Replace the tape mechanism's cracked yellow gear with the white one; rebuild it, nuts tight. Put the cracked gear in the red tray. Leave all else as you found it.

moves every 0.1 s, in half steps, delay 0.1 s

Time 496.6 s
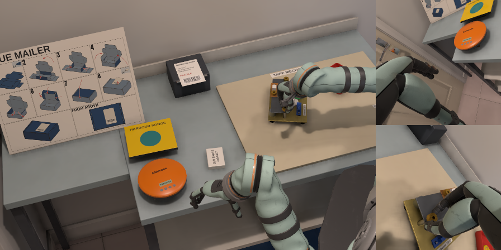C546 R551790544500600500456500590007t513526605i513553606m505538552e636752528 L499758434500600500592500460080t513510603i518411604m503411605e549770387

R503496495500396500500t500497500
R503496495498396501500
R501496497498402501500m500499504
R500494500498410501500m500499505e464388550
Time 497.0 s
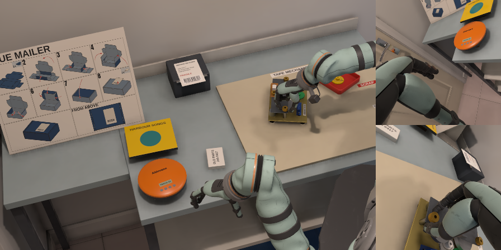C546 R552790543501600500407501535012t512523605i513556606m505538552e645729540 L499758434500600500592500460080t513510603i518411604m503411605e549770387

R501494504498418501500m500500505
R500494506501422502500i499500500m500500502
R499494503501418502500m500500502
R501494497498408501500m500500502
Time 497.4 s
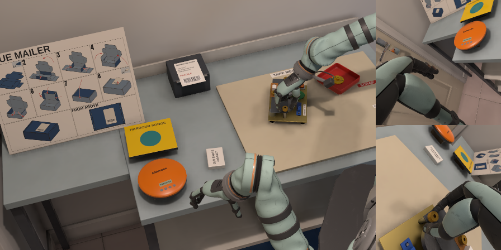C546 R552790545501600501404501472012t512522605i513556606m505537557e638712548 L499758434500600500592500460080t513510603i518411604m503411605e549770387

R499494496498398501500
R497496497498394501500m500500502
R499496496500394500500m500500502
R499496496502396499500
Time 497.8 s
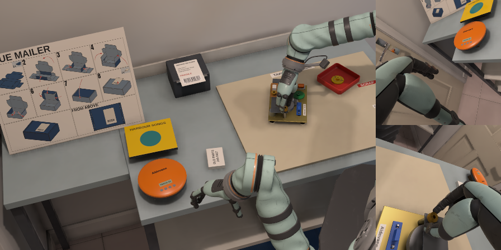C546 R552790545499600500448499415012t512522605i513556606m505537559e627722548 L499758434500600500592500460080t513510603i518411604m503411605e549770387

R499496496502400499500m500500502
R501496496501414497500
R503496497503432497500
R503496497504450499500m500500501
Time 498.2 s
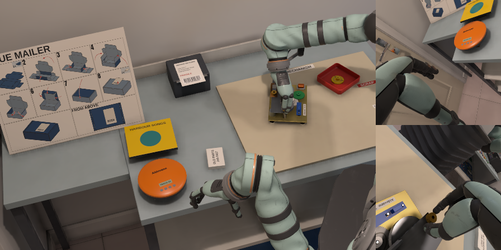C546 R551790544499600499518499402012t512522605i513556606m505537561e611726548 L499758434500600500592500460080t513510603i518411604m503411605e549770387

R501496497502468499500
R501496497
hold
hold
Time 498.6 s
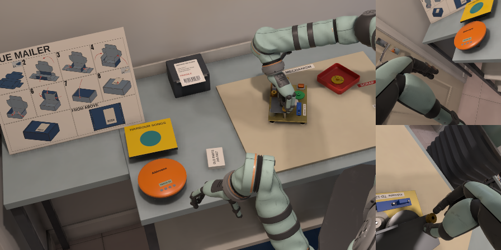C546 R551790544499600500543500410012t512522605i513556606m505537562e606726547 L499758434500600500592500460080t513510603i518411604m503411605e549770387

Rt500502500i500497500
R501498497t500506500i500493500
R501498497500502500500i501493500
Rt500505500i501493500
R501496497500504500500t500502499
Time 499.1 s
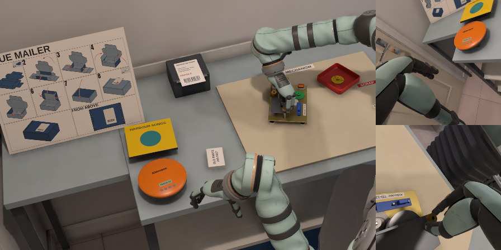C546 R551790544500600500542500409006t512526605i513551606m505537562e606726547 L499758434500600500592500460080t513510603i518411604m503411605e549770387

R501496497500510500500t501506498i501493497m500500499
R501498497500528500500t501510497i502489496m500500497
R502498499500550500500t501512496i502488495
R503496501500574500500m500500497
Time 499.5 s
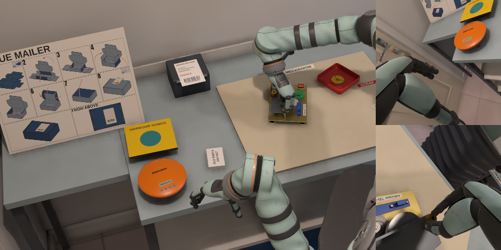C546 R551790544500600499532499405004t513526605i513549606m505537561e608726547 L499758434500600500592500460080t513510603i518411604m503411605e549770387

R502496499500594500500m500500497
R503496501500602500500t503511497
R503496501501604502500m500500497
R502496499501604502500e580464499
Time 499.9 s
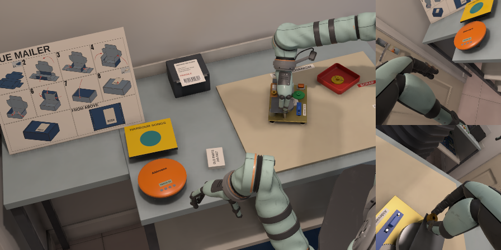C546 R552790544500600500467500405003t511528604i513550606m505537558e622724548 L499758434500600500592500460080t513510603i518411604m503411605e549770387

R504496499500602500500
R504498499500596500500t503509497m500500498
R504498499503588501500
R505496496501582502500e521466499
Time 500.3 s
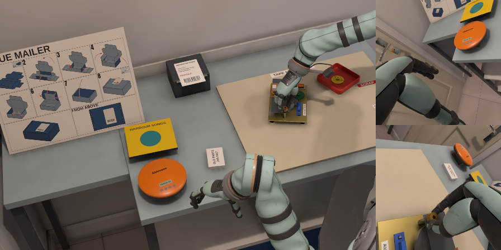C546 R552790544501600500411501454003t512529604i513551606m506537556e636715548 L499758434500600500592500460080t513510603i518411604m503411605e549770387

R504496492499574503500t502508498m500501498e533522485
R502498493498574501500e542578467
R503498495500584500500
R503496497503598501500
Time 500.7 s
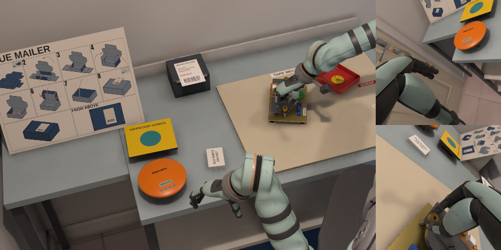C546 R552790544501600499401501511003t512528604i513551606m506538553e643718545 L499759434500600500592500460080t513510603i518411604m503411605e549770387

R501496497503604501500
R501496497502606499500
R499496498502596499500
R499496498502580499500
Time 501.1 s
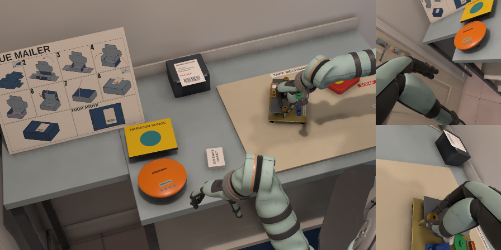C546 R552790544500600499435501576003t513529604i513551606m506538553e642742534 L499758434500600500592500460080t513510603i518411604m503411605e549770387

R501496497502558499500
R501496497502540499500
R501496497502522499500
hold
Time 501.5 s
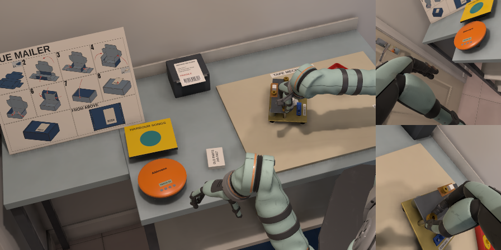C546 R551790544499600499476501597004t513528604i513550606m506538553e632756524 L499758434500600500592500460080t513510603i518411604m503411605e549770387

hold
R501496497502498499500i502488496
R501496497502490499500t501504499i501495499
R501496497500472500500t500499500i500501500
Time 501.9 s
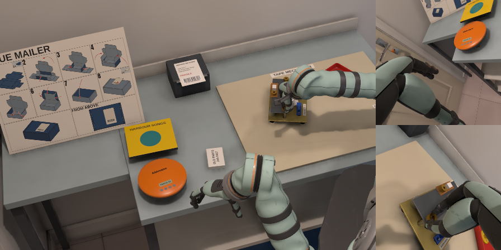C546 R551790544499600500478500598004t513528604i513550606m506538553e631757523 L499758434500600500592500460080t513510603i518411604m503411605e549770387

R501496496500452500500
R503496495500426500500t500498500i500502500
R503496497500406500500t500498500i500501500
R503496497500396500500t500496500i500503499
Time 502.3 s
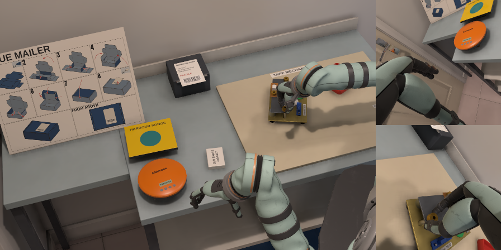C546 R552790544500600500445500584007t513526605i513553606m506538553e639746532 L499758434500600500592500460080t513510603i518411604m503411605e549770387

R503496497498396501500i500504499m500498503
R501496497498404501500m500499503
R499496498498412501500m500499506
R500494500498418501500i499500500m500499506
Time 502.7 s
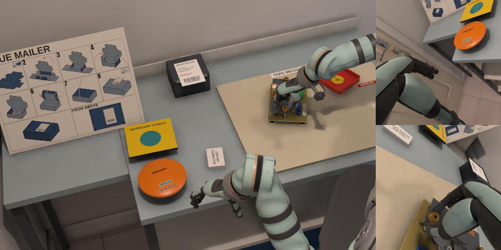C546 R552790544501600500403501522012t513523605i513557605m506537555e644722543 L499758434500600500592500460080t513510603i518411604m503411605e549770387

R502494506500426500500i500499500m500500505
R501494504500428500500i500499500m500500504
R500494500498416501500t499500500m500500502
R499494498499402503500m500500501
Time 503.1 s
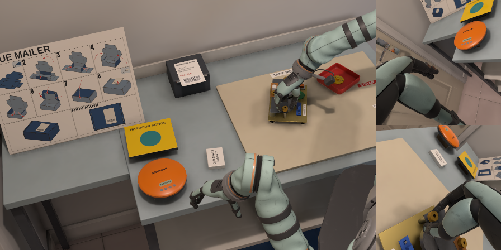C546 R552790545501600501406501465012t513522605i513557605m506536561e637712548 L499758434500600500592500460080t513510603i518411604m503411605e549770387

R498496494499396503500
R498496494500396500500
R497496497499396498500
R499496496501396497500
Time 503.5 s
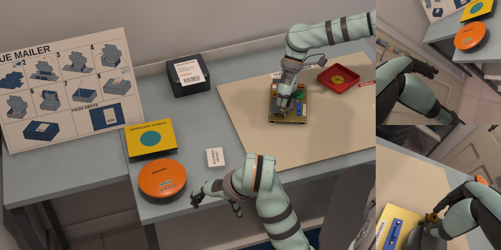C546 R552790544499600500456499410012t512522605i513557605m506536562e625722548 L499758434500600500592500460080t513510603i518411604m503411605e549770387

R501496496502406499500
R501496496502420499500
R503496495502442499500
R503496497504462499500
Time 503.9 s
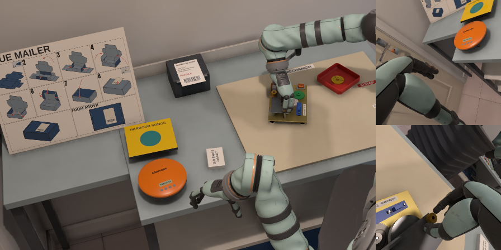C546 R551790544499600499525499403012t512522605i513557605m506536562e609725548 L499758434500600500592500460080t513510603i518411604m503411605e549770387

R501496497502478499500
hold
hold
R501498497t500501500i500499500
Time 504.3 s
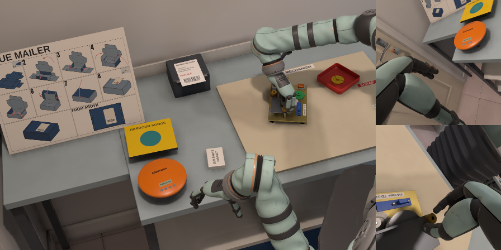C546 R551790544499600499543500410012t512522605i513557605m506536562e606725547 L499758434500600500592500460080t513510603i518411604m503411605e549770387

Rt500505500i500495500
R501498497502502499500
R501498497502504499500t500505500i500495500
R501496497500506500500t500501500i500495500
R501496497500510500500i500495500
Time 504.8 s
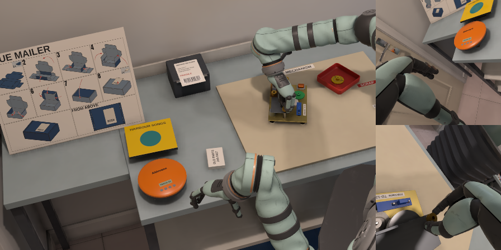C546 R551790544500600500542500409006t512526605i513552605m506536562e606726547 L499758434500600500592500460080t513510603i518411604m503411605e549770387

R501496497500528500500t500504499i500498499
R502496499500548500500t501508498i501494498m500500499
R502498499500574500500t502512496i502491496m500500497
R502498499500594500500t502512496i502490496
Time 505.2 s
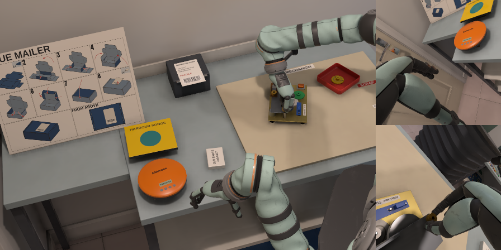C546 R552790544500600500521500402004t512527605i513551605m506536562e610725548 L499758434500600500592500460080t513510603i518411604m503411605e549770387

R502496499500602500500i501489497m500500497
R504496499501604502500m500500497
R504496499501604502500t503510497
R504496499499602503500i502488496m500500497
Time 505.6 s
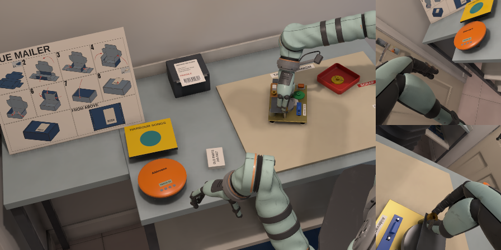C546 R552790544500600500449501414002t512529604i513551606m506536558e627722548 L499758434500600500592500460080t513510603i518411604m503411605e549770387

R502498499501594502500e545448502
R502498499500584500500
R503498497500578500500t502509498m500500498e518460503
R504498492499572503500e528512489
